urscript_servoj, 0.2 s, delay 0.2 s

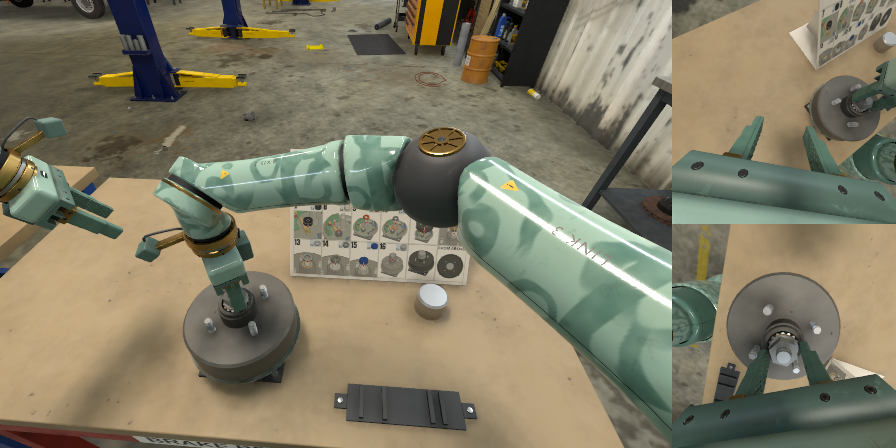R joints 96 -9 -106 63 -110 92 -65, 477 86 984, 0 -1 -100, 95 31 -1, 43. L joints 86 51 -76 77 -103 84 -63, 594 274 1081, 25 -44 -86, -88 -47 -1, 56. Torso joints 382. Base. Head -12 42. Camera 133 -17 1425, 73 -15 -67, -21 -98 0
servoj([1.6686, -0.1497, -1.8440, 1.0988, -1.9125, 1.6024, -1.1330]) # right
rq_move(156) # right
servoj([1.5097, 0.8817, -1.3341, 1.3483, -1.7997, 1.4635, -1.0944]) # left
rq_move(126) # left
set_torso([0.382])
set_base([0.000, 0.000, 0.0000])
set_head([-0.2084, 0.7348])

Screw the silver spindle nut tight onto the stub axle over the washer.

servoj([1.6665, -0.1506, -1.8423, 1.0975, -1.9152, 1.6045, -1.0998]) # right
rq_move(209) # right
set_base([0.000, 0.000, 0.0002])
set_head([-0.2066, 0.7347])
